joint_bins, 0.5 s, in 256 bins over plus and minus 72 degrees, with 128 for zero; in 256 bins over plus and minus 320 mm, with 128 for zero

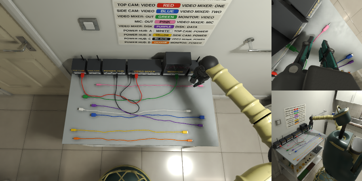R joints 110 62 61 91 -84 -78 95, 778 -500 89, 2 -4 -100, -93 -37 -1, 29. Torso joints 611. Base. Camera 371 -115 1119, 33 -1 -94, -4 -100 0

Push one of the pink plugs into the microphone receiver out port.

124 130 125 122 131 133 159 66 128 128 128 128
